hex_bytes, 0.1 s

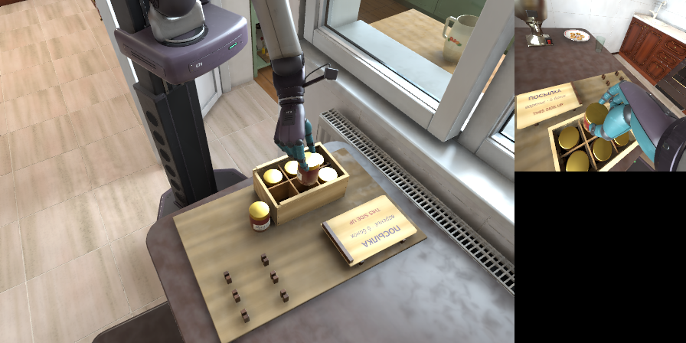R 104 628 572, 37 92 -14, -35 -1 -94, 29, tips 15 16 124, 15 76 126, 6 45 62, -10 42 56, -22 41 51. Base. Camera 817, -3 76 65, 100 4 0

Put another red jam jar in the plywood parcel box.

800800800800800800DA7800800800800800800800800800800800800800800800800800800
